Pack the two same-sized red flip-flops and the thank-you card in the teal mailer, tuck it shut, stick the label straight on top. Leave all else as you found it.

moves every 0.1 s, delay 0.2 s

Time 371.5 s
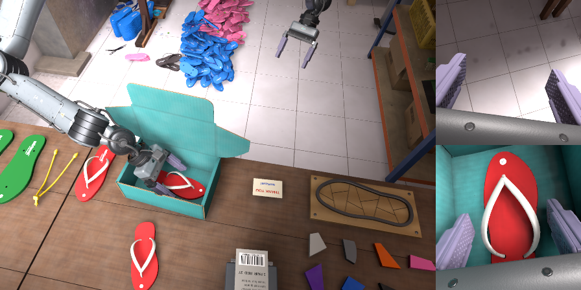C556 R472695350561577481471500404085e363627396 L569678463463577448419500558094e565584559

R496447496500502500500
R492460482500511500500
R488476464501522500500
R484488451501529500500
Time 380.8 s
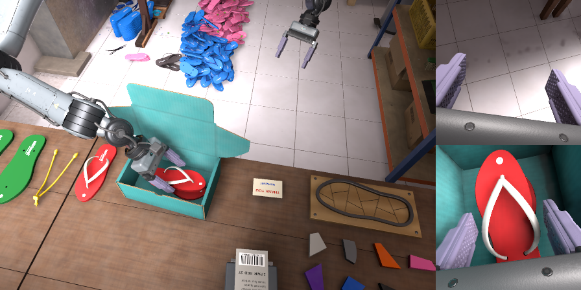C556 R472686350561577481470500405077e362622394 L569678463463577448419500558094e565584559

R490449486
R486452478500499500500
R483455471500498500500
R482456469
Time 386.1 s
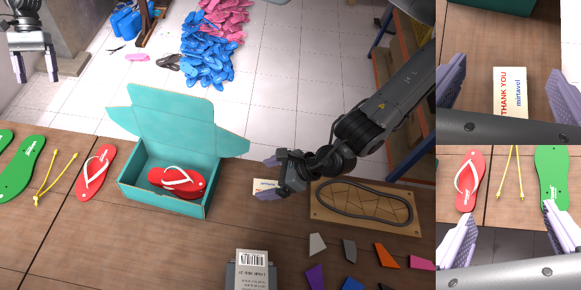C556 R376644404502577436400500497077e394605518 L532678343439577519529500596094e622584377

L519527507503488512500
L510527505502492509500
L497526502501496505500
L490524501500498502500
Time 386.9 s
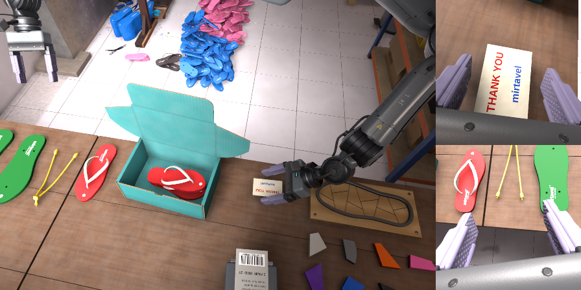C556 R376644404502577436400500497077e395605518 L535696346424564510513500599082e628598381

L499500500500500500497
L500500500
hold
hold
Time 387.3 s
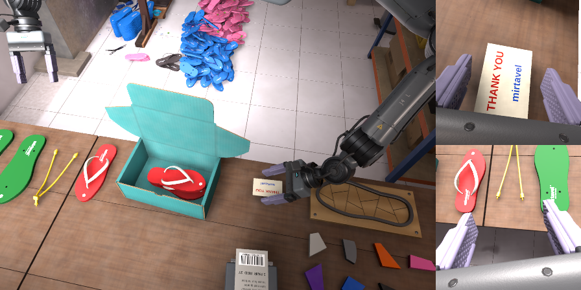C556 R376644404502577436400500497077e395605518 L535696346424564510513500599082e628598381

hold
hold
hold
hold
L500500500500500500497
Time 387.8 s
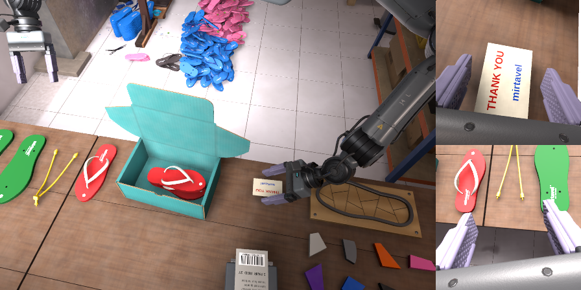C556 R376644404502577436400500497077e395605518 L535696346424564510513500599082e628598381

hold
L500500500500500500497
hold
L500500500500500500497
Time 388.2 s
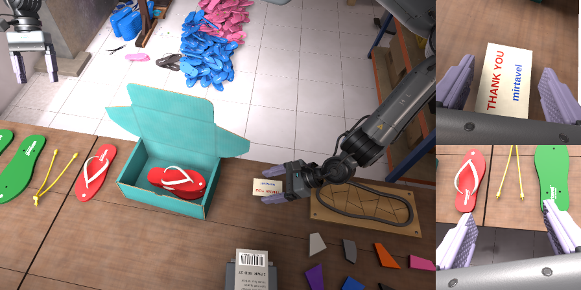C556 R376644404502577436400500497077e395605518 L535696346424564510513500599076e628598381

hold
L500500500500500500497
hold
L500500500500500500497
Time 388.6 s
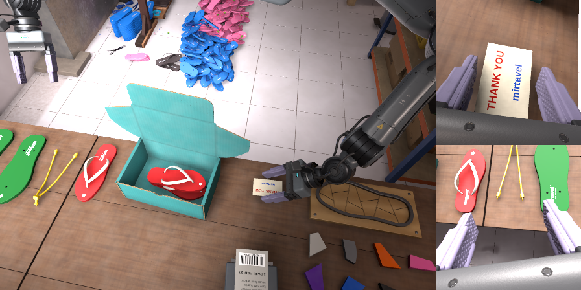C556 R376644404502577436400500497077e395605518 L535696346424564510513500599070e628598381

hold
L500500500500500500497
hold
L500500500500500500497
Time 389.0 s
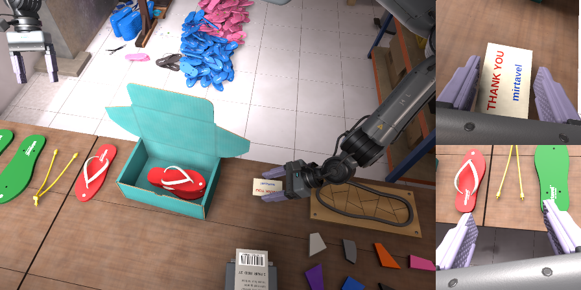C556 R376644404502577436400500497077e395605518 L535696346424564510513500599064e628598381

hold
L500500500500500500497
hold
L500500500500500500497
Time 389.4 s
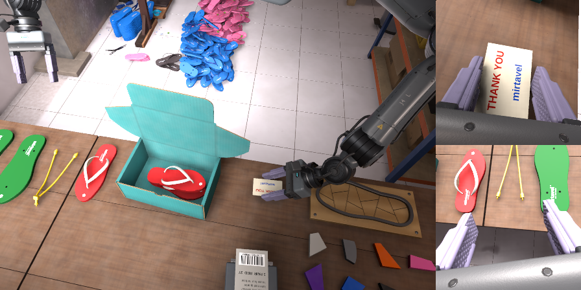C556 R376644404502577436400500497077e395605518 L535696346424564510513500599058e628598381

hold
L499497500
L496481498
L491465494500501500500
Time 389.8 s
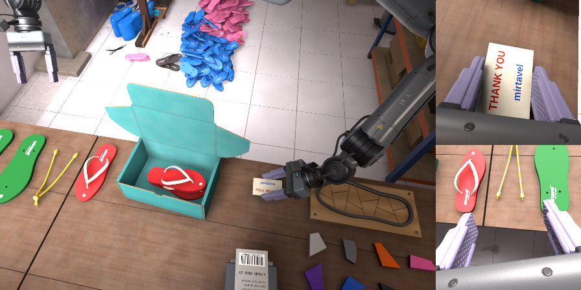C556 R376644404502577436400500497077e395605518 L535696346424564510513500599055e628598381

L479461485500502500500
L467464479500503500500
L459465476500503500500
L458466476500503500500e466486484
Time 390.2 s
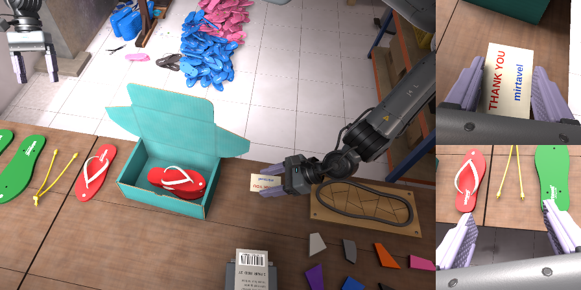C556 R376645404502577436400500497077e395605518 L531683342424564511514500599055e628593381

L458469478500503500500
L455471481500503500500
L451477489500503500500
L447484498500503500500
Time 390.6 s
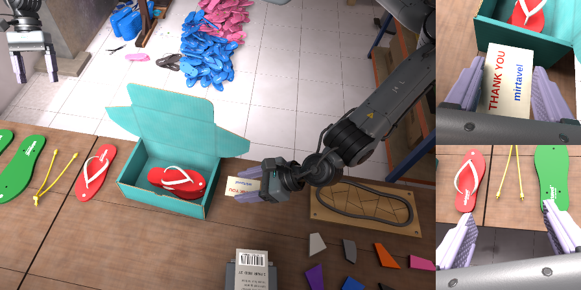C556 R376644404502577436400500497077e395605518 L512668332425564515519500598055e614588373

L447496510500503500500
L448505520499503500500
L452513528500503500500
L455516531500503500500
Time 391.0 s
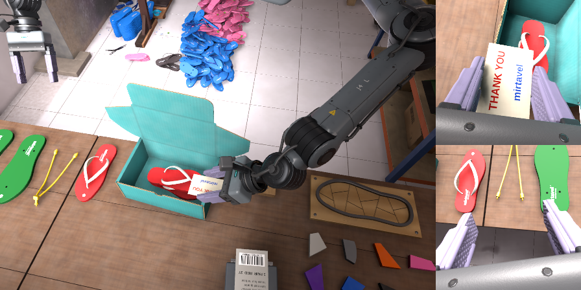C556 R376644404502577436400500497077e395605518 L489661331425564518524500597055e595587369

L456518532500502500500
L459517531500502500500
L476511519
L493503506
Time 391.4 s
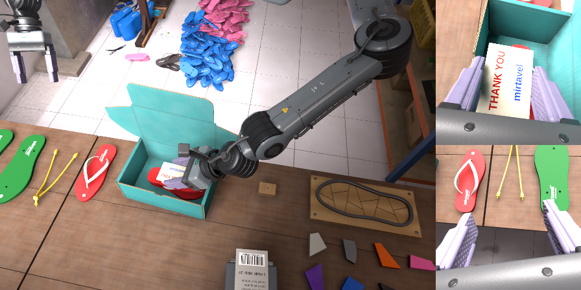C556 R376644404502577436400500497077e395605518 L469668344427564522528500596055e580592369

hold
hold
L501513505
L502525510
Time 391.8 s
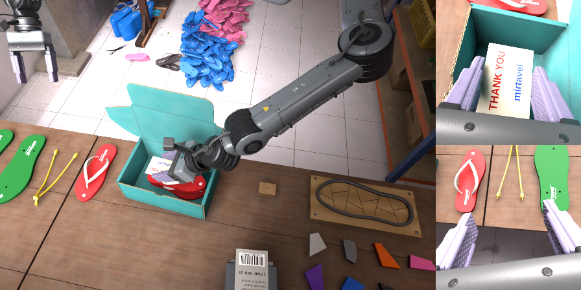C556 R376644404502577436400500497077e395605518 L463671349427564523529500596055e575594370

L503527509
L502520503
L500511499
hold
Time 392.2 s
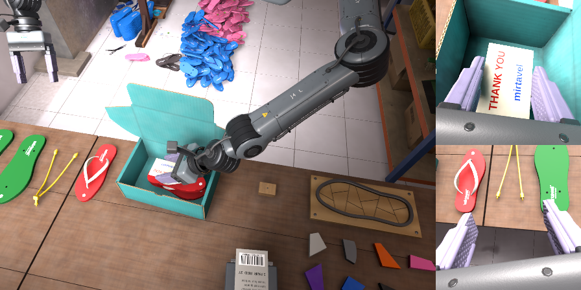C556 R376645405502577436400500497077e395605518 L463679352427564523529500596055e575599370

L500500500
hold
L501500500500500500523
hold
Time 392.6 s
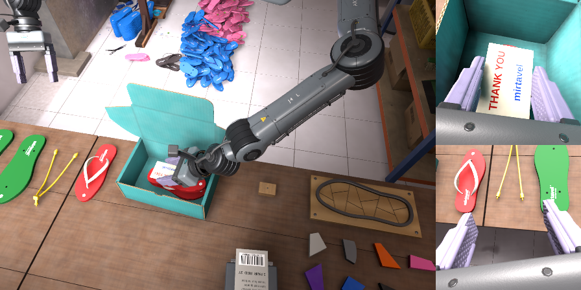C556 R376644404502577436400500497077e395605518 L463682352427564523529500596055e574601371

hold
hold
hold
hold
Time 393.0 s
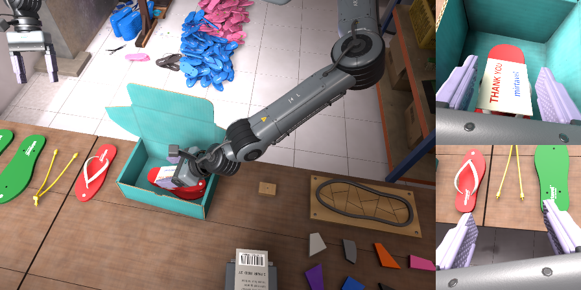C556 R376644404502577436400500497077e395605518 L463682352427564523529500596076e575601371

L500498500
L501485499
L503471498
L504464498
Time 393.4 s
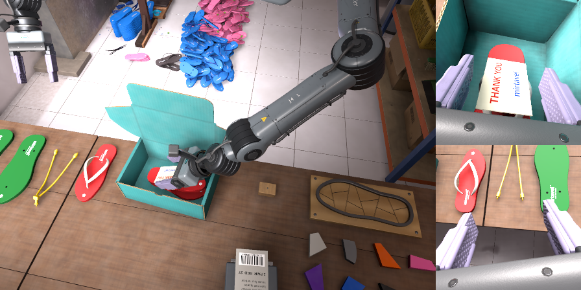C556 R376644404502577436400500497077e395605518 L464682352427564523529500596078e575600371

L504467499
L502480500
L501494501500500500500
hold
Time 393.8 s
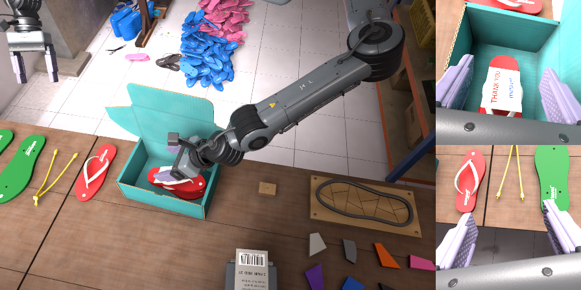C556 R376644404502577436400500497077e395605518 L465668352427564522529500596078e580592369

L500500500
B500499501
B502490508
B505476519
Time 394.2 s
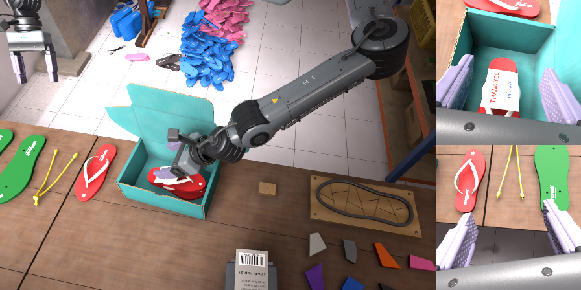C556 R376644404502577436400500497077e395605518 L465666352427564522529500596078e580591369

B509462530
B511454536
B511455535
B508464528
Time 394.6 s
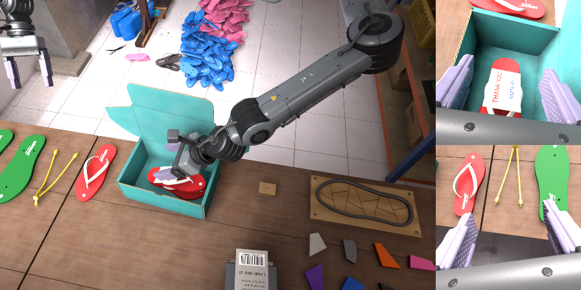C556 R372645398505577436400500492077e384605513 L464666351426564518524500597078e578591374

B505479517
hold
hold
hold
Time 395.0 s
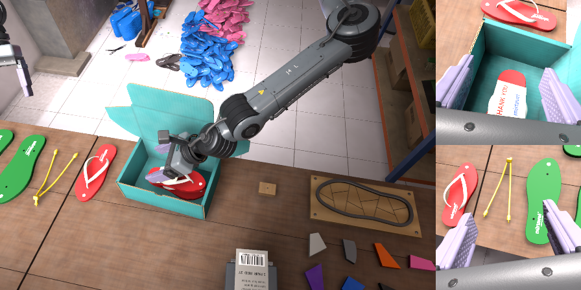C556 R363644389511577437401500483077e367605504 L459666349424564512515500599078e571591382

hold
hold
hold
hold
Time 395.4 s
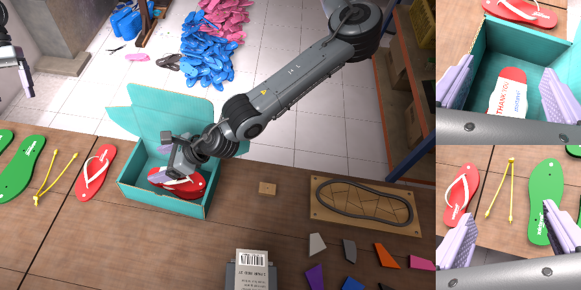C556 R364645388511577437401500483077e367605504 L460666349424564512515500599078e572591382

R519495502501511492497 L509481489504493501497
R537489503501523485500 L518461478509486501500
R544489503501526482500 L524454473510484501500
R543489504502526482500 L523455474510484502500
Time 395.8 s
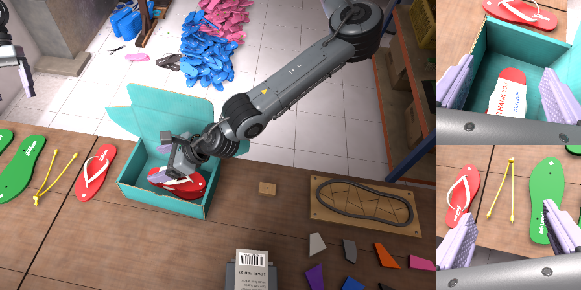C556 R367643389510576436401505490077e367605504 L461663347423563510511497599078e574590382

R541487504502526482500 L521455475510484502497
R542487504502526481497e501501486 L521455474510484502500
R543488504502527481500e499492483 L521456474510483501497
R543489504502527482497e499486478 L522456474510483501500
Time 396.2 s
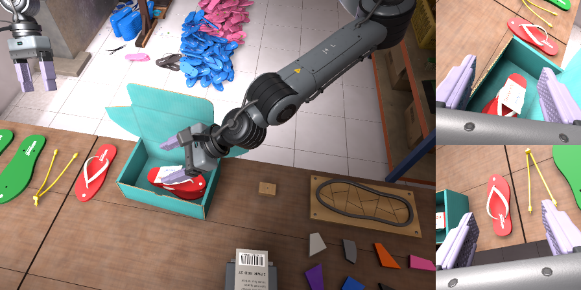C556 R386638391505576435409531529074e368607504 L471643335421561500487482597073e585584383

R543489504502526482500e499483474 L522455474510484502497
R542489504502526481497e502481468 L522456474510484502500
R541489504502526482500e503477465 L521458475510484501497
R539490503502525483497e504467465 L520459476509485501500
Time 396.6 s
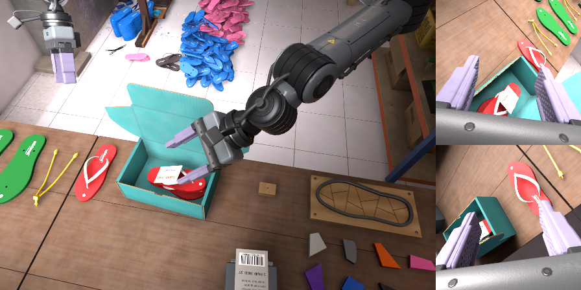C556 R406633392500577436440551561068e367602494 L481623324420560490463467587067e591577385

R535494501502525482500e506463468 L522459477510484502497
R531499500502525482497e509463470 L524458478512481502500
R529513491502511488500e507476481 L526467486514477502497
R526528482501492494497e504496492 L526480497515474502500
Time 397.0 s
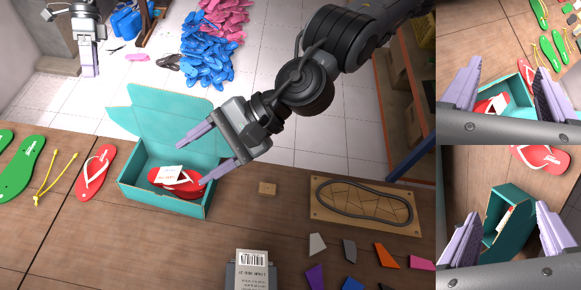C556 R423629393496579438482560578063e369589479 L491604313423560479445453569061e592570387

R519534480501485498500e502511499 L524501512516474502497
R509531483500486499497 L521521527516475502500e530513512
R503517488499491499500 L515528534514477503497
R500508495500497500497 L511536537512481502500
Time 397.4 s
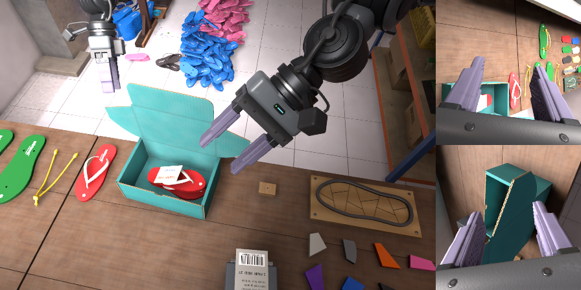C556 R434639387505580440489560579057e372585473 L502596311431565466427439532055e599567390

L508541538511483501497
R500500500500500500497 L508539538510484502500
L508540538510484502497
R500500500500500500497 L508540539511484501500
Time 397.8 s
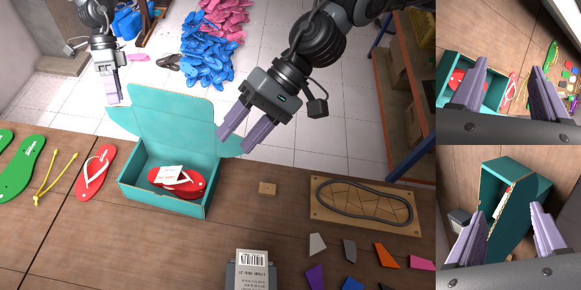C556 R435644384510580441483560578051e372587473 L508611327441570459425434497049e611574395

L508539539511484501497e509507506
R499500499500500500497 L508539538510484502500e506507504
L508539538510484502497e503509501
L508539538510484501500e500509499
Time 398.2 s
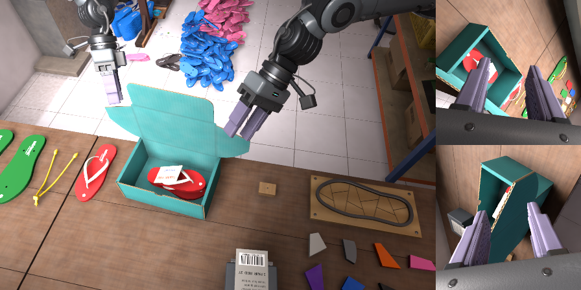C556 R435644384510580441483560578045e372587473 L512628344450575456431435468043e616579398

L505526525507489501500
L502509509
hold
hold
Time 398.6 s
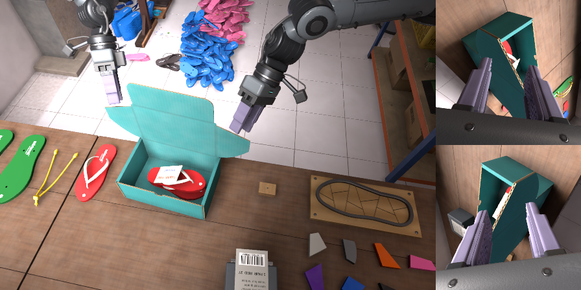C556 R434644384510580441483560578042e372587473 L515643359458580456442439446040e617582399

hold
L499500500
R500499501
R501499501 L499500499
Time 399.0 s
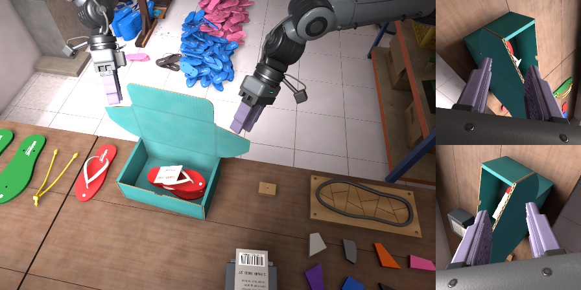C556 R434644384510580441483560578042e372587473 L515644360458580457442440445040e617583399

hold
hold
hold
R497501491496504499490 L498501491497495502492
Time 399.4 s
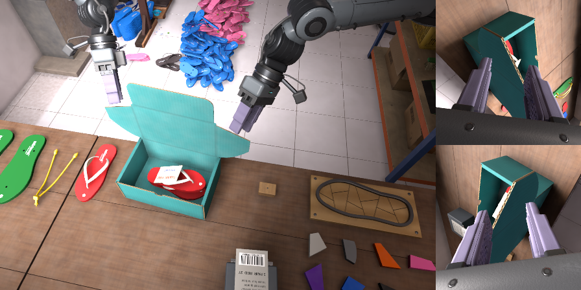C556 R435643384510580441483560578042e372587473 L515644359458580457442440445040e617583399

R494504483492508499500 L496503483495492505500
R496511485493501500500 L495510486495499504500
R500515491495491501500 L496515491495509501500
R500510491496481503500 L495510492494519500500
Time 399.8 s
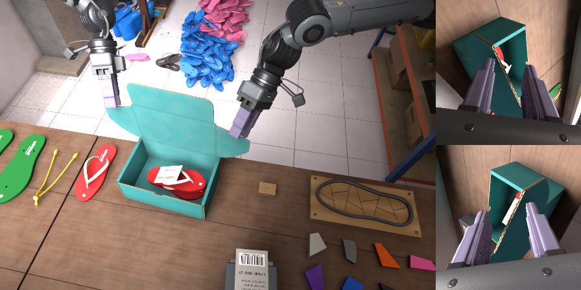C556 R433645380507576435488565575039e372589473 L513645355458576450448435445032e616584398

R501503488495474505500 L492502491493526499500
R504501486494471505500 L489501490493529500500
R507501485493470503500 L486500491492530502500
R509501484492470501500 L484500492492530504500
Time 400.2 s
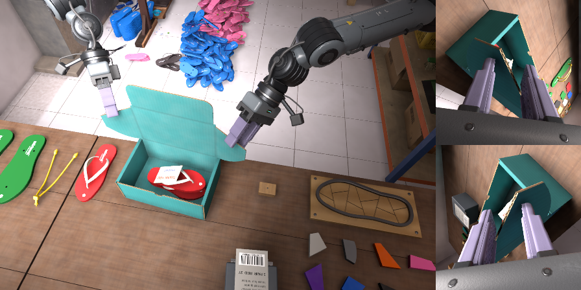C556 R433648374523571434463569562032e370593478 L510648350444572459434431469032e620587402

R512501485492470499500 L482500494494529505500e490501492
R515501485493472495500 L480500496497528508500e485501488
R518501486494474490500 L478501497500526511500
R519503486499477486500 L477503498507523512500
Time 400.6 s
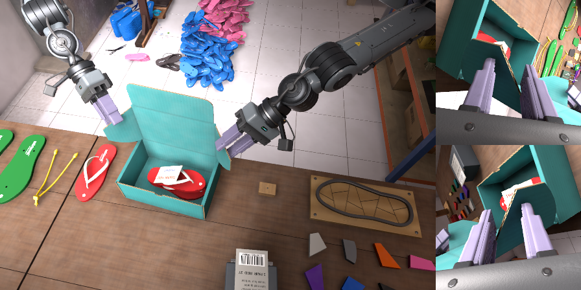C556 R437647367551564443442575532032e371594477 L503648347426564481434425506032e619589400

R518505488504481484500 L478504499512519511500
R511503492504489489500 L486503500509511507500
L495501501
L500501502501501500500
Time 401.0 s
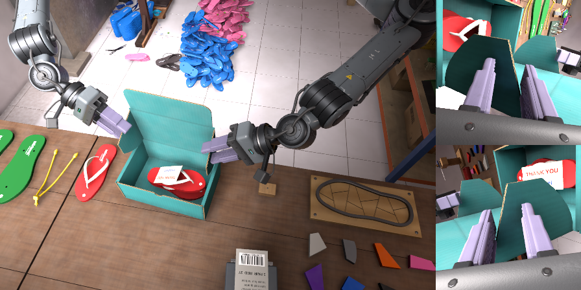C556 R444649361578550463451586515032e378598465 L494649346415551513451414515032e607592393

R501501501500500500500
R500500500 L499500500
R500501499500500500503 L498501499500499500503
R500506493 L496505494
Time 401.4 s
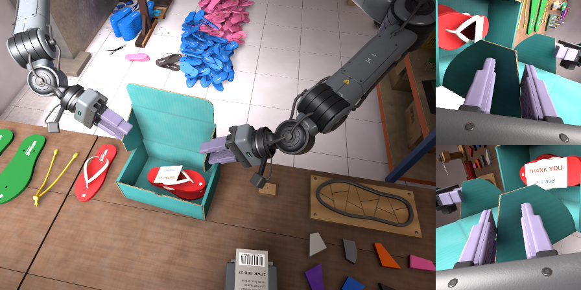C556 R445649361579549465452587515032e379599462 L494649346415550516452414515032e605593392

R499510486 L494510488500500500500
R498513484 L493513485
R497515485 L495515485
R496515485 L495515486
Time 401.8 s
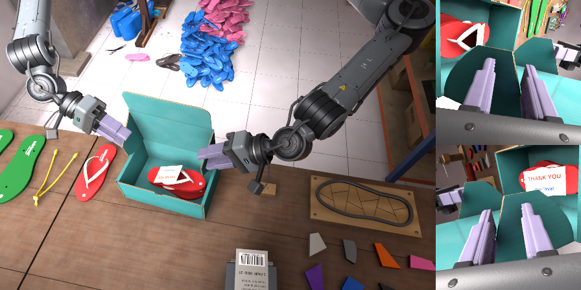C556 R444651357579549465453587514035e381599459 L492651342415550515452413515034e602594390

R496517486 L496516486
R497518488 L496518488
R497520490 L497519489
R498521492 L498521492
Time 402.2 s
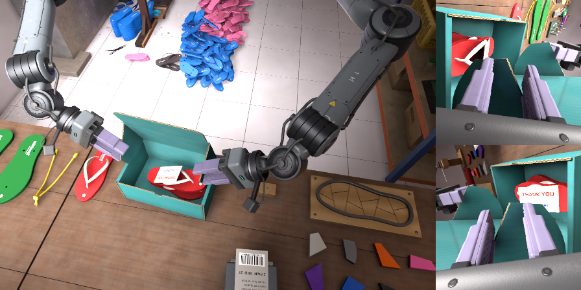C556 R442657350580549464453587514035e387600452 L490657335415550515452413515035e594596387

R499520493 L498520494
R499513496 L499513497
R500505499
hold
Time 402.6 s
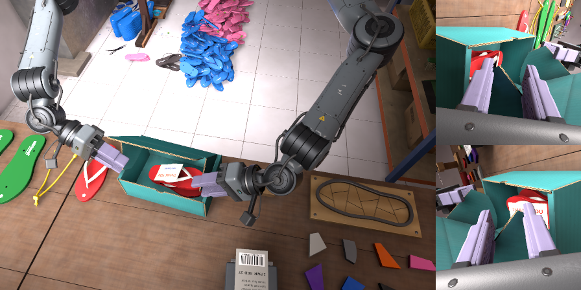C556 R441665346580549465453587515035e394603447 L489665331415550515452414515035e587600386

hold
L506495493500500500540
L513489485500499500540
L526484479501496499540
L537481479503493497540
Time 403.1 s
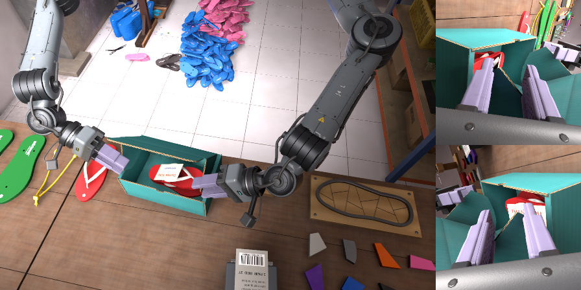C556 R441665346579549464452587515035e394603446 L490665330415550515452414515035e586600385

L527470488504491497540
L509459498504490497540
L494453506503490497536
L486451509503491497500
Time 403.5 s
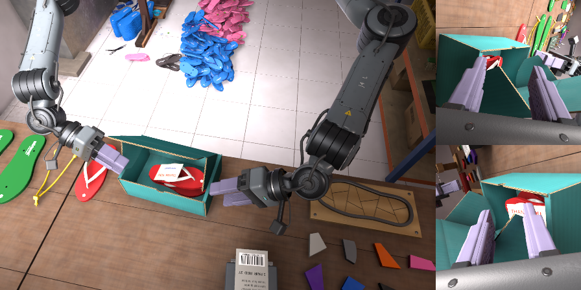C556 R441665346579549464453587515035e394603446 L501655322415552509448415507057e593594386

L483452510504492497500
L483452510504492497500e504478502
L484452511503492497500
L483454511503492497500
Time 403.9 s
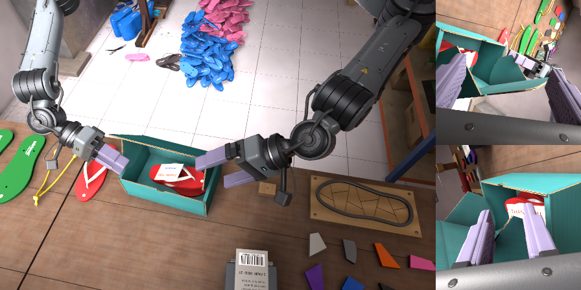C556 R441665346579549464452587515035e394603446 L497634326417556500444417494093e600586389

L477460512503493498500
L471470513502494498500
L467487513
L466500511
